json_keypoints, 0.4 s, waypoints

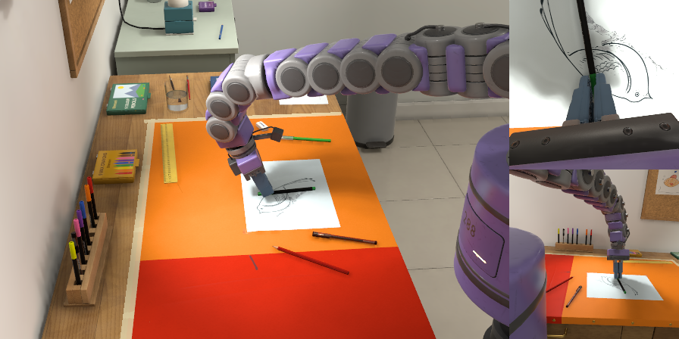R 468 -433 768, -42 0 -91, 0 100 0, 8. Base. Camera 719 873 1651, -14 -84 -53, -99 17 0
{"arm": {"points": [518.2, -433.8, 877.3, 467.8, -447.5, 768.3, 467.9, -419.2, 768.4]}, "base": [0.0, 0.0, 0.000]}

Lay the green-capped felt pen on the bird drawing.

{"arm": {"points": [518.3, -433.8, 877.3, 468.0, -460.5, 768.3, 468.2, -406.2, 768.4]}}
